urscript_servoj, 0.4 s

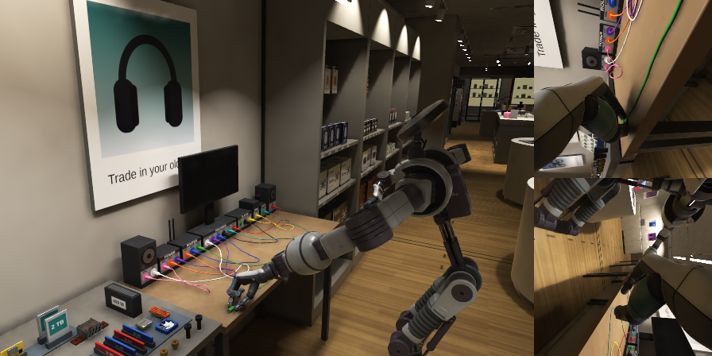R joints 98 104 -101 129 149 -47 -151, 417 -342 137, 61 44 -66, -50 86 12, 16, tips 21 33 153, 23 84 155, 9 54 92. L joints 109 85 -123 106 0 -56 59, 608 716 17, 10 74 -67, -99 1 -13, 1, tips 18 -42 153, 24 -72 155, 9 -54 86. Torso joints 487. Base. Camera -138 1760 835, 49 -84 -24, -86 -50 1
servoj([1.7060, 1.8202, -1.7637, 2.2447, 2.5952, -0.8202, -2.6382]) # right
rq_move(221) # right
set_thumb([0.021, 0.033, 0.153]) # right
set_index([0.023, 0.084, 0.155]) # right
set_middle([0.009, 0.054, 0.092]) # right
servoj([1.9047, 1.4834, -2.1469, 1.8464, 0.0019, -0.9723, 1.0360]) # left
rq_move(254) # left
set_thumb([0.018, -0.042, 0.153]) # left
set_index([0.024, -0.072, 0.155]) # left
set_middle([0.009, -0.054, 0.086]) # left
set_torso([0.487])
set_base([0.000, 0.000, 0.0000])

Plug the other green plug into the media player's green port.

servoj([1.7065, 1.8225, -1.7642, 2.2448, 2.5966, -0.8218, -2.6408]) # right
rq_move(220) # right
set_thumb([0.021, 0.032, 0.153]) # right
set_middle([0.009, 0.054, 0.093]) # right
servoj([1.9257, 1.5069, -2.1182, 1.8840, 0.0405, -0.9761, 0.9625]) # left
rq_move(255) # left
set_thumb([0.023, -0.058, 0.148]) # left
set_index([0.027, -0.055, 0.149]) # left
set_middle([0.009, -0.054, 0.079]) # left
set_base([0.000, 0.000, 0.0001])
